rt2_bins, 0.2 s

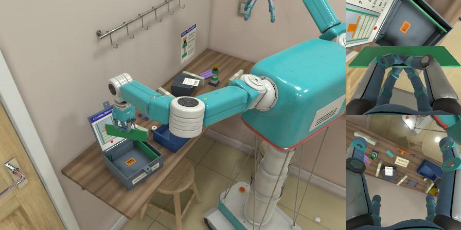R 290 -10 535, 0 0 -100, 0 100 0, 126, tips 0 -73 123, 72 0 123, 0 72 123, -72 0 123. L 294 642 233, 8 1 -100, -3 -100 -1, 2, tips 0 7 122, 8 0 123, 0 -8 122, -8 0 123. Base. Camera -472 944 1011, 62 -42 -66, -57 -82 0

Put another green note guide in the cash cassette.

0 128 128 128 128 128 128 0 128 128 128 128 128 128 128 128 128 128 128 128 125 137 131 130 129 106 255 128 128 128 128 128 128 128 128 128 128 128 128 128 128 128
